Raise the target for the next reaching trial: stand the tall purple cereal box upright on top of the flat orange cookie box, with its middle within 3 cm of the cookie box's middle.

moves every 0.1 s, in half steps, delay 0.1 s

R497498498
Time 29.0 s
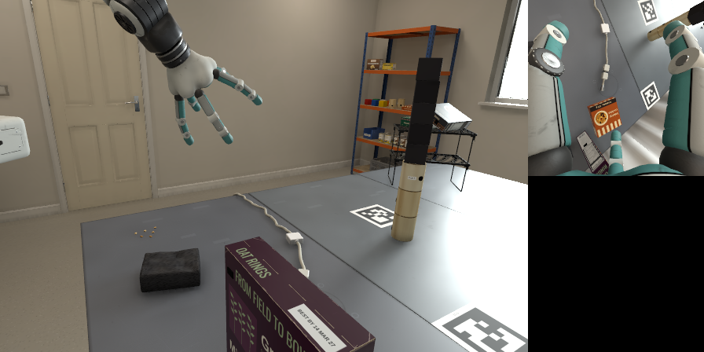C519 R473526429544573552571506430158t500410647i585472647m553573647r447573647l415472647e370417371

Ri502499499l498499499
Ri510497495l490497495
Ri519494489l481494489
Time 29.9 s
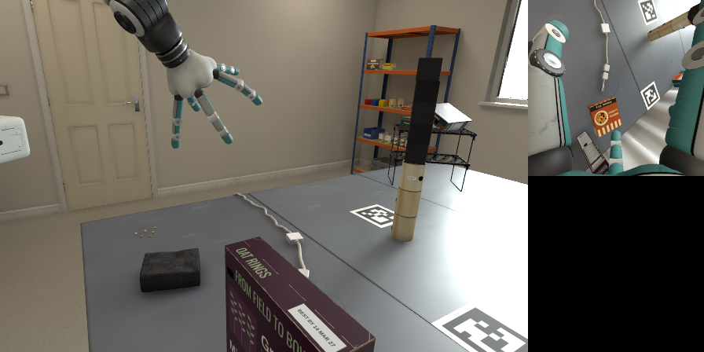C519 R473526429544573552571506430158t500410647i611464630m553573647r447573647l389464630e370417371

R500500493496496500500t500504500m498497500r502497500
R501504482486492501500t500505500m497496500r503496500
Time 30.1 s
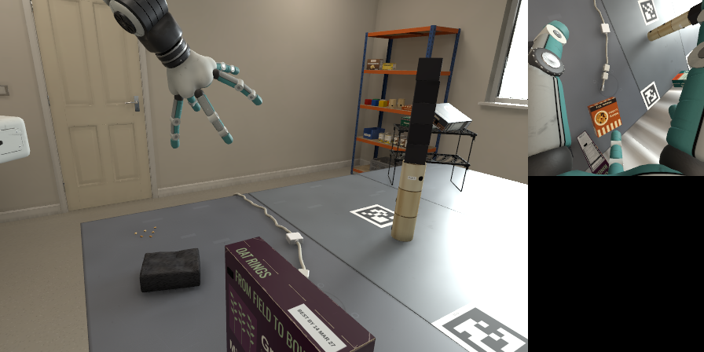C519 R473526429544574551572505431158t500411647i612464629m552572647r448572647l388464629e370417371

R505510471478488501500t500506500m495494500r505494500
R509514461471482502500m498497500r502497500
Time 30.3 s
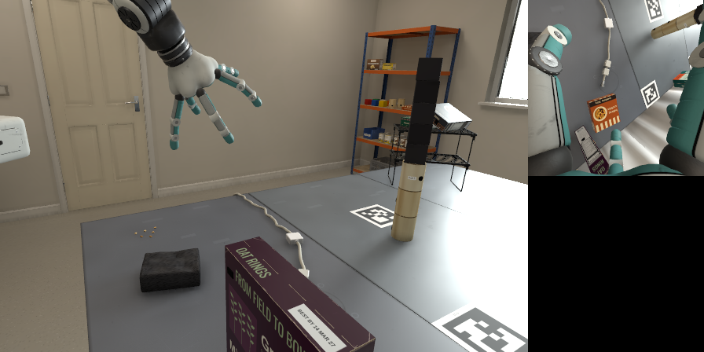C519 R474528426541578547575500434153t500415647i612464629m550568647r450568647l388464629e371417371

R510518455463478504500t500503500m498497500r502497500
R511520449459476504500t500502500m498497500r502497500
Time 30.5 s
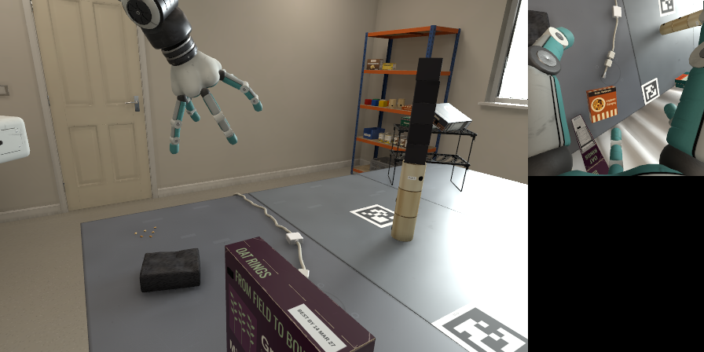C519 R475529422537583542580495440149t500417647i612464629m548567647r452567647l388464629e372417371

R511520444457476503500t500504500
R511522437450472503500m498497500r502497500
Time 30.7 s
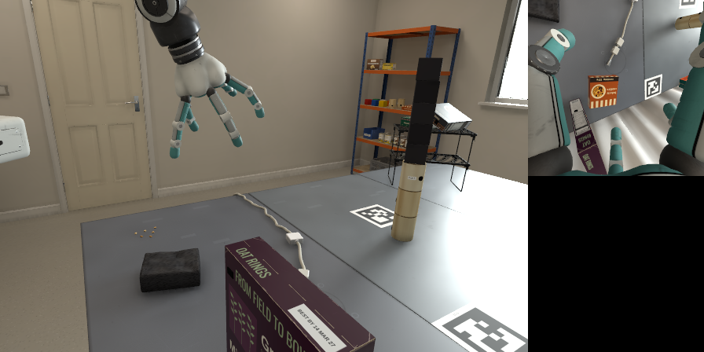C519 R476533415531591528586485451144t500419647i612464629m547564647r453564647l388464629e376419372

R511524433444468505500t500504500m498497500r502497500
R513528429441468505500r502497500
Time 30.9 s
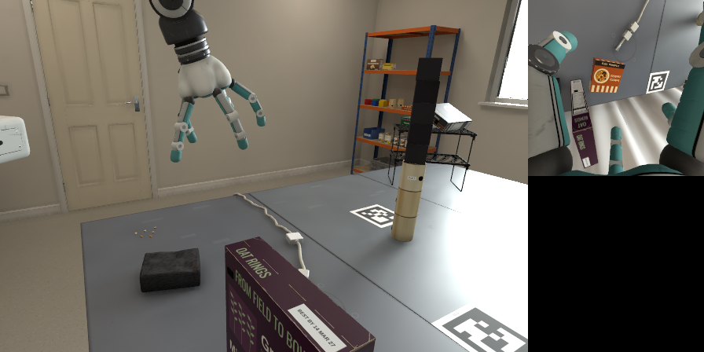C519 R478536407527595512592478466140t500422647i612464629m546563647r454563647l388464629e379420373

R513528429441468505500t500504500m498497500r502497500
R514528432442466504500t500506500m498497500r502497500
